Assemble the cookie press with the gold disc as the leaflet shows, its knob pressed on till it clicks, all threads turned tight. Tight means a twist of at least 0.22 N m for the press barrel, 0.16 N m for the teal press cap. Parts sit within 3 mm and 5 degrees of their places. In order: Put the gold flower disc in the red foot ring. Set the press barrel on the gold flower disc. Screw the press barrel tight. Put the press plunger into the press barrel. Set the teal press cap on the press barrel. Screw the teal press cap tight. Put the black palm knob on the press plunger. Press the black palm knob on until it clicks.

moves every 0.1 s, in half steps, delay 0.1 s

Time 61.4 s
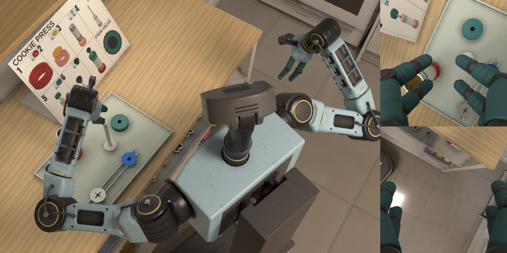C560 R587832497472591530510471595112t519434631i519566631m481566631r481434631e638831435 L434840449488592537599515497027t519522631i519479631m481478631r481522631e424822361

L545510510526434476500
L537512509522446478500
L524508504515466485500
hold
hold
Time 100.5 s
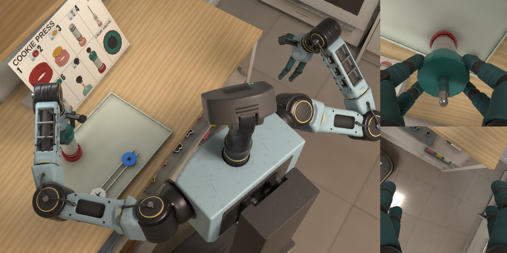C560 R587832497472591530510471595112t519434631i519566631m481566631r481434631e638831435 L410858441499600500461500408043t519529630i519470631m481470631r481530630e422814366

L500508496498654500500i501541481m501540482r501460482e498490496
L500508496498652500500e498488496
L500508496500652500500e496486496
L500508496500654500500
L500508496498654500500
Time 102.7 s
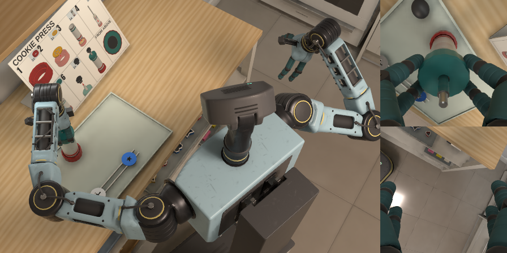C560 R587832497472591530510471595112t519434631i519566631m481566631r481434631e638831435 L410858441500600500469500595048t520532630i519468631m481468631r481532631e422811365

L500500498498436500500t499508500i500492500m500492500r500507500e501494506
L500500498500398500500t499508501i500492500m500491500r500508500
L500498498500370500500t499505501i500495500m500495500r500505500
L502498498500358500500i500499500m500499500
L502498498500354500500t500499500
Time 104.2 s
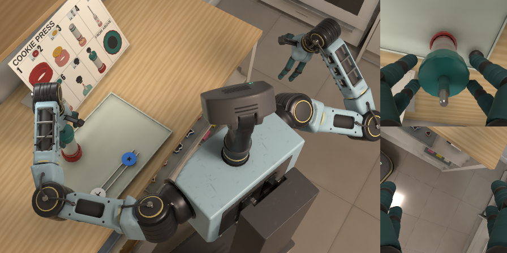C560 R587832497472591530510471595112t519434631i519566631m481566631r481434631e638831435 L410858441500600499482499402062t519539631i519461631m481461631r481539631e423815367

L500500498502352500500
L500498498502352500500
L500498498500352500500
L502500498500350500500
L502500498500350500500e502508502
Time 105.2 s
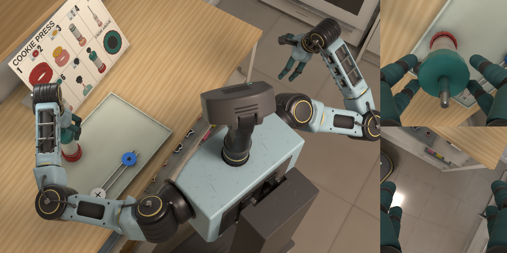C560 R587832497472591530510471595112t519434631i519566631m481566631r481434631e638831435 L410858441500600500597500526062t519539631i519461631m481461631r481539631e424819367

L502500498500350500500e504510506
L502500498500350500500
L500498498500358500500t500494500i500506500m500506500r500494500
L502494498500392500500t500497500i500505500m500505500r500495500
L502488498500432500500t500486498i500521497m500521497r500478497
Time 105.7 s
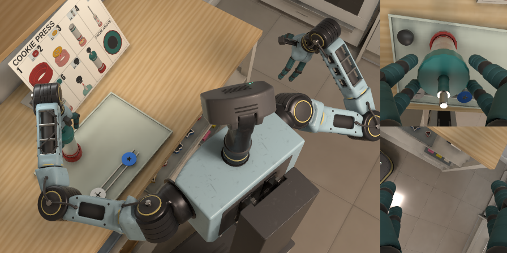C560 R587832497472591530510471595112t519434631i519566631m481566631r481434631e638831435 L410858441500600500534500594055t519535631i519464631m481464631r481536631e425821368

Lt500495500i500505500m500505500r500495500
Lt500499500i500501500m500499500r500500501
L502502496500496500500t500488498i500519496m500519496r500481496
L502510496500504500500t500475493i500538486m500538486r500462486
L502514496500540500500t500467487i500548475m500549475r500452475
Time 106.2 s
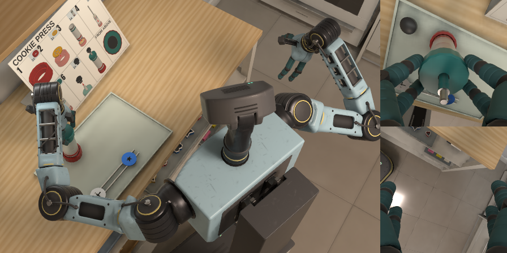C560 R587832497472591530510471595112t519434631i519566631m481566631r481434631e638831435 L410857441500600500520500598045t519531630i519469631m481469631r481530631e425822368

L502512498500580500500
L502512498500612500500t499471489i500546476m500546477r500455477
L500512498500628500500t499473490i500544478m500544478r500457479
L500512498500632500500t498474491i500543479m500543480r500458480e493486493
L500510498500628500500i500543480m500542481r500459481
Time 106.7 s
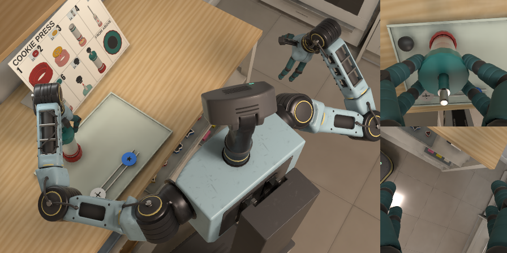C560 R587832497472591530510471595112t519434631i519566631m481566631r481434631e638831435 L410857441500600501576499565043t520529630i519470631m481470631r481529630e424820367

L502506498498596500500t499475492i500542480
L502500498m500541481
Lt499475492r500460482
hold
hold
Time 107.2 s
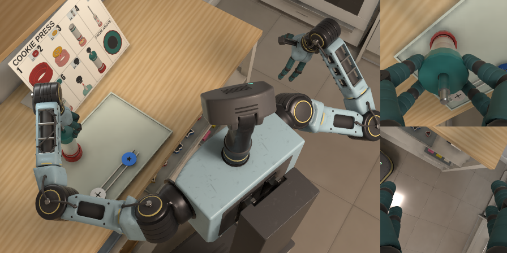C560 R587832497472591530510471595112t519434631i519566631m481566631r481434631e638831435 L410857441500600500596500529043t520529630i519470631m481470631r481529631e424818367

Li500541481
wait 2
L500504498
L500510498
L500516498t499476492m501540482r501461482
L500522498
L500524498
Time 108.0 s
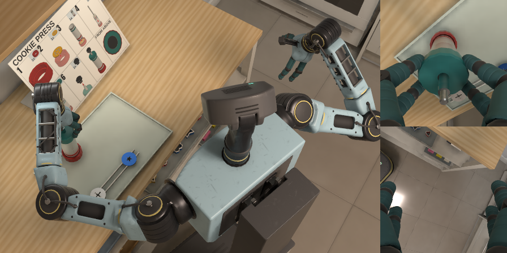C560 R587832497472591530510471595112t519434631i519566631m481566631r481434631e638831435 L410857441500600501596500529043t519529630i519470631m481470631r481529630e424818367

L500526498i501541481m501541481r501460482
L500528498t499474491i500542480m500542480r500459481
hold
L500530498500506500500
L500530498500518498500
L500530496498528498500
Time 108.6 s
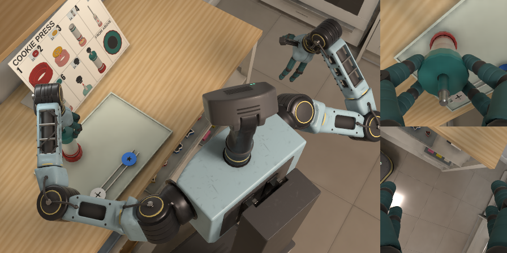C560 R588832497472591530510471595112t519434631i519566631m481566631r481434631e638831435 L411858441499600501596500528043t520529630i519469631m481470631r481529630e424819367

L498530498498534498500i500544479m500543479r500459480
L498530498498536498500
L498530498498536498500t499473491m500544479
L498532498498536498500
L498532498498536498500
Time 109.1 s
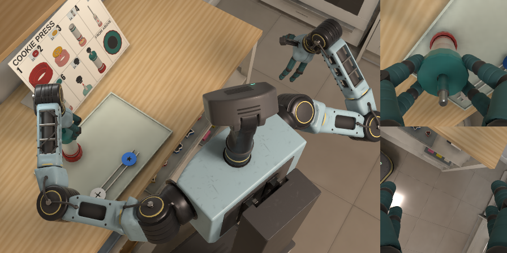C560 R588832497472591530510471595112t519434631i519566631m481566631r481434631e638831435 L411858441499600501600501506043t520529629i519469631m481469631r481529630e424818367

L500532498498536498500
L498530498498536498500
L498530498498538498500
L498532498498538498500
L498532498500538498500
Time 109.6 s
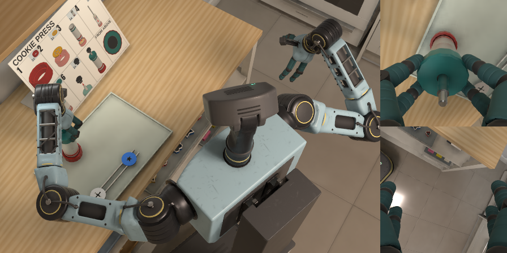C560 R588832497472591530510471595112t519434631i519566631m481566631r481434631e638831435 L411858441499600501598501482043t520528629i519469631m481469631r481528630e424818367

L498530498500536498500
L500530498498536498500
L500530498498536498500
L500532498498538498500
L500532498498538498500
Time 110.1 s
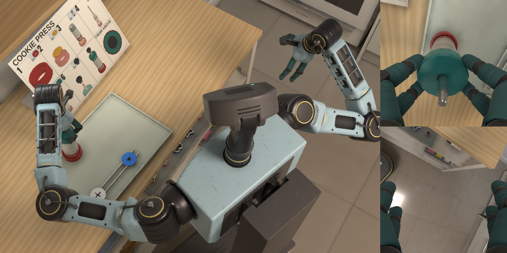C560 R588832497472591530510471595112t519434631i519566631m481566631r481434631e638831435 L411858441499600501592501460043t520528629i519469631m481469631r481528630e423818367

L500530498498538498500
L498530498498536498500t499474491m500543480r500459481
L498532498498536496500
L500532498498536498500
L500532498498538498500
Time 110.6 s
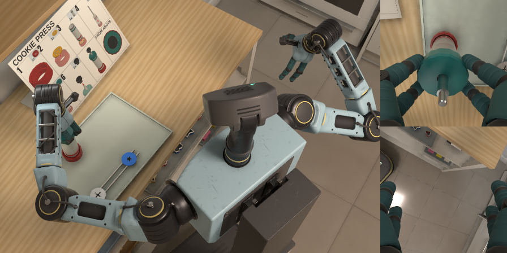C560 R588832497472591530510471595112t519434631i519566631m481566631r481434631e638831435 L410858441500600501579501439043t520528629i519469631m481469631r481528630e423817367

L500532498498538498500
L500532498498534498500
L500532498498526498500
L500532498498520498500
L500530500498518498500
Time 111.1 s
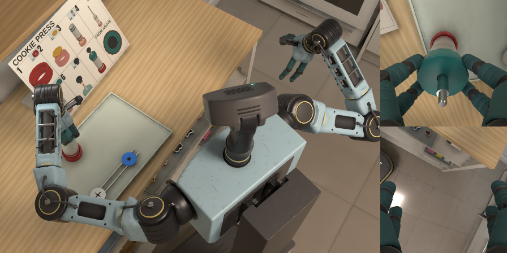C560 R588832497472591530510471595112t519434631i519566631m481566631r481434631e638831435 L410858441499600501565501424043t520528629i519469631m481469631r481528630e423817366

L494504501500500500500
hold
L494504501
hold
hold
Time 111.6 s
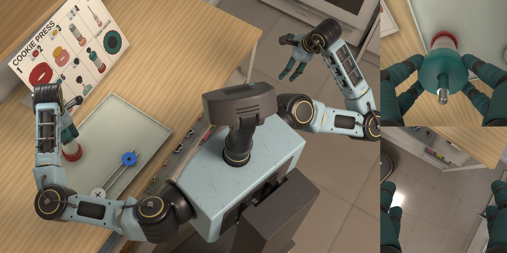C560 R587832497472591530510471595112t519434631i519566631m481566631r481434631e638831435 L410857441500600501564501423043t520528629i519469631m481470631r481529630e423817366

L498500498
hold
hold
hold
hold
hold
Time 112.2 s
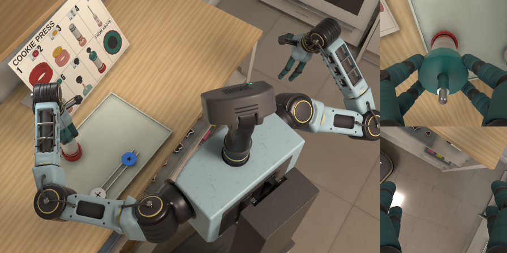C560 R587832497472591530510471595112t519434631i519566631m481566631r481434631e638831435 L410857441500600501564501423042t520528629i519470631m481470631r481529630e423817366

Lt499484496i500528491m500528491r500473491
Lt500497499i500505499m500505499r500495499
Lt500502500i500498500m500498500r500502500
Lt500503500i500496500m500496500r500503500
Lt500507500i500493500m500493500r500508500
Lt499509501i500492500m500492500r500509500
Lt499509501i500495500m500494500
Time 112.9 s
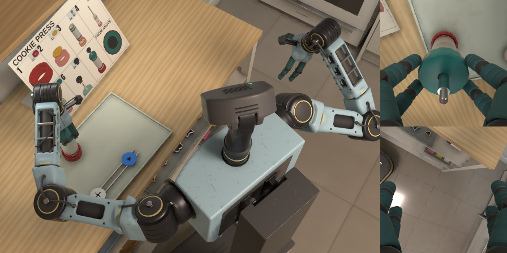C560 R587832497472591530510471595112t519434631i519566631m481566631r481434631e638831435 L410857441500600501564501423057t520536630i519463631m481463631r481536630e423817366

Lt499504501i500498500m500498500r500503500
Lt499500501
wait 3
L500480498502498498500t500495500i500505500m500505501r500494501
L500456496504496498500
L503422486510490495500t500495500i500505500m500505500
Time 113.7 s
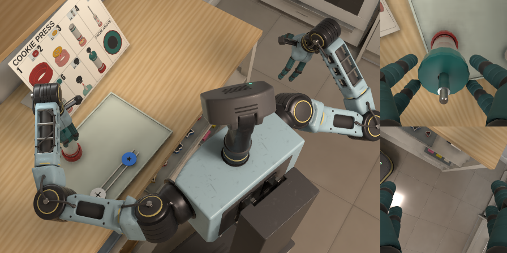C560 R587832497472591530510471595112t519434631i519566631m481566631r481434631e638831435 L410856441500600502564501424058t519537631i519462631m481463631r481537631e423816366

L505402469514484495500t500499500i500501500m500501500r500499500
L511398439517480492500t500491499i500513498m500513498r500487498e482464427
L516406410519478490500t500498500i500503500m500502500r500498500e483466397
L520418386519476488500t500491499i500514498m500514498r500486498e489464370
L520436380521474484500t500503501i500497501m500497501r500504501
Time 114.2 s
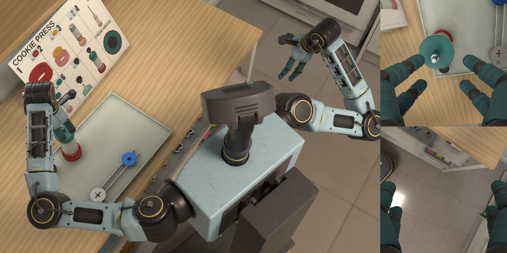C560 R587832498472591530510472595112t519434631i519566631m481566631r481434631e638831435 L411839433503599512573506432042t519530631i519471630m481471631r481528631e420810352

L502488405521474482500t500503500
L483544443522472480500r500507501
L464594483520474480500m500496500
L453618508521474482500
L450628520519476484500
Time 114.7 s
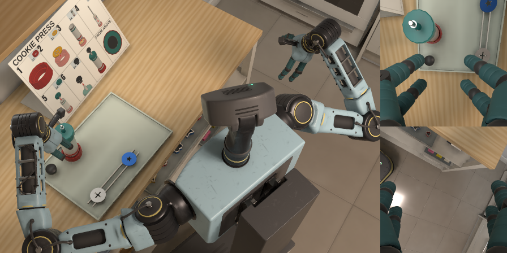C560 R587832497472591530510471595112t519434631i519566631m481566631r481434631e638831435 L410842420510596528584506447047t519532631i519469631m481469631r481531631e423811333

L448630525519478484500
L450630526519478484500
L452626524517480485500
L458612522515482487500
L465592517513484491500
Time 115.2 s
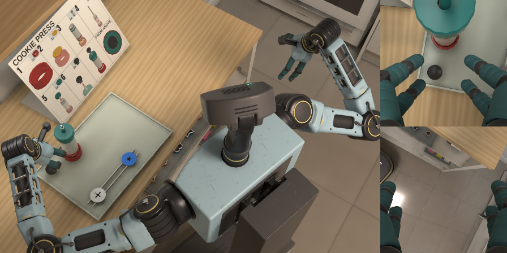C560 R587832497472591530510471595112t519434631i519566631m481566631r481434631e638832435 L400866425517590540592501460048t519533631i519468631m481468631r481532631e424819334

L479560512
L490532505
hold
hold
hold
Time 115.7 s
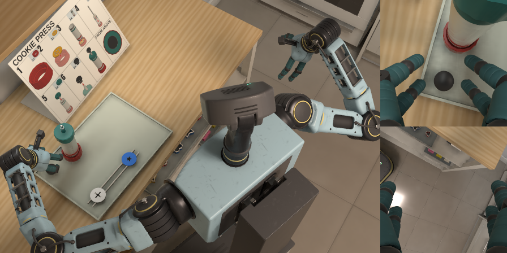C560 R587832497472591530510471595112t519434631i519566631m481566631r481434631e638832435 L396876427517587545594500465048t519533631i519468631m481468631r481532631e425822336

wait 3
L502498500
hold
hold
L502516500
L502534500
L502548498
